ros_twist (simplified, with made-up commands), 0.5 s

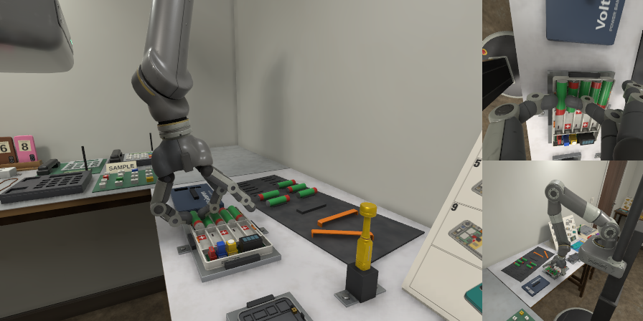R 336 63 31, 14 -3 -99, 98 -13 14, 11, tips 0 -20 158, 30 111 167, 0 14 160, -30 111 167. Camera 184 -407 270, 47 85 -24, 87 -49 -3

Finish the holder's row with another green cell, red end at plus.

twist: {linear: {x: 0.035, y: -0.005, z: 0.038}, angular: {x: 0.02, y: 0.01, z: 0.00}}
gripper: {position: 0.025}
thumb: {thumb_x: 0.000, thumb_y: -0.010, thumb_z: 0.000}
index: {index_x: 0.000, index_y: 0.020, index_z: -0.013}
middle: {middle_x: 0.000, middle_y: 0.016, middle_z: 0.000}
ring: {ring_x: 0.000, ring_y: 0.020, ring_z: -0.013}
